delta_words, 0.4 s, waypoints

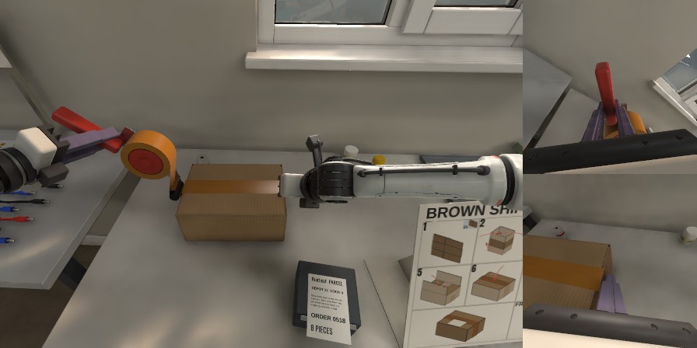R 76 479 447, -19 76 62, 98 17 10, 0. L -342 309 450, 32 29 90, 67 -74 0, 22. Base. Head 0 43. Camera 573, 0 68 73, 100 0 0

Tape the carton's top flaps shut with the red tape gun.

R right 0 tipaway 0 open 1 L left 10 down 15 tipright 5 close 22 B500500500 E497500
